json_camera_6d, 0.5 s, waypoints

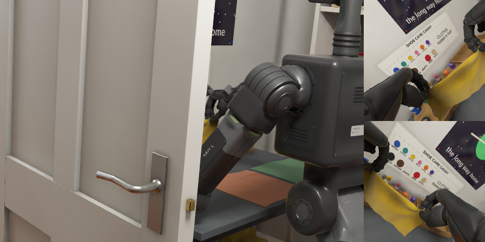R 96 -6 1832, -32 81 49, -53 -59 61, 0, tips 17 45 122, 25 57 125, 5 53 124, -10 43 56, -22 42 51. L -75 -1 1738, -23 80 55, 31 60 -74, 0, tips 16 -43 122, 24 -55 124, 6 -54 124, -10 -43 56, -22 -42 51. Base. Camera 537, 8 -98 -20
{"right": {"position": [0.096, -0.006, 1.832], "rotation": [-0.781, 0.067, -0.621, -0.533, -0.588, 0.609], "gripper": 0.000, "thumb": [0.017, 0.045, 0.122], "index": [0.025, 0.057, 0.125], "middle": [0.005, 0.053, 0.124], "ring": [-0.010, 0.043, 0.056], "little": [-0.022, 0.042, 0.051]}, "left": {"position": [-0.075, -0.001, 1.738], "rotation": [0.921, -0.001, 0.389, 0.313, 0.596, -0.740], "gripper": 0.000, "thumb": [0.016, -0.043, 0.122], "index": [0.024, -0.055, 0.124], "middle": [0.006, -0.054, 0.124], "ring": [-0.010, -0.043, 0.056], "little": [-0.022, -0.042, 0.051]}, "base": [0.000, 0.000, 0.000]}

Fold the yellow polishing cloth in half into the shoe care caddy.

{"right": {"position": [0.105, -0.014, 1.868], "rotation": [-0.774, 0.064, -0.629, -0.536, -0.596, 0.599], "gripper": 0.000, "thumb": [0.017, 0.060, 0.115], "index": [0.022, 0.046, 0.121], "middle": [0.005, 0.046, 0.120], "ring": [-0.010, 0.043, 0.056], "little": [-0.021, 0.041, 0.052]}, "left": {"position": [-0.061, -0.008, 1.768], "rotation": [0.920, -0.004, 0.393, 0.316, 0.603, -0.733], "gripper": 0.000, "thumb": [0.017, -0.059, 0.115], "index": [0.022, -0.046, 0.121], "middle": [0.005, -0.047, 0.120], "ring": [-0.010, -0.042, 0.056], "little": [-0.021, -0.042, 0.051]}, "base": [0.000, 0.000, 0.000]}
